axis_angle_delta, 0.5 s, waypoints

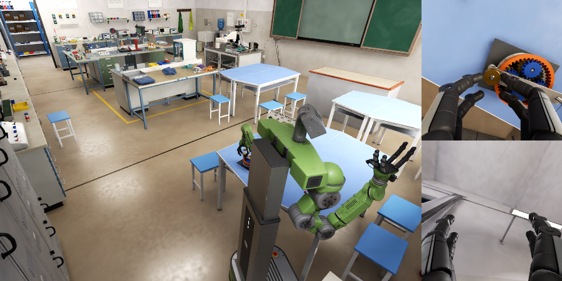R 324 -238 694, -9 -8 99, -99 -8 -9, 126, tips 18 -74 147, 18 74 147, -18 74 147, -18 -74 147. L 29 703 88, 0 -1 -100, 74 -68 0, 27, tips 19 22 147, 18 -22 147, -18 -22 147, -18 22 147. Base. Camera -598 -882 1233, 18 84 -51, 98 -20 0

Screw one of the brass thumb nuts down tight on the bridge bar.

right position: 0.0 0.0 0.0; rotation: 0.99 -0.10 0.03 0.1; thumb: 0.0 0.0 0.0; index: 0.0 0.0 0.0; middle: 0.0 0.0 0.0; ring: 0.0 0.0 0.0
left position: -0.5 1.0 0.0; rotation: 0.00 -0.01 -1.00 33.2; gripper: 0.7; thumb: 0.0 -2.1 -0.9; index: 0.0 3.1 -1.4; middle: 0.0 3.0 -1.3; ring: 0.0 -2.9 -1.2
base: 0.0 0.0 0.0
